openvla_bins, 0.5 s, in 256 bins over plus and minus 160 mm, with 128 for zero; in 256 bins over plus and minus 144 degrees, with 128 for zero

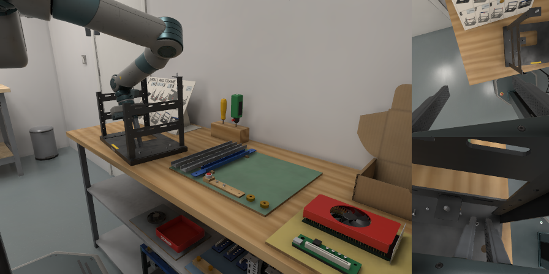R -276 33 1056, 25 97 -3, -80 19 -57, 18. L -569 -522 1316, 0 95 31, 63 24 -74, 128. Base. Camera 1219, 0 -95 -31

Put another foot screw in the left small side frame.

58 94 92 137 124 135 36 128 128 128 128 128 128 255 128 128 128
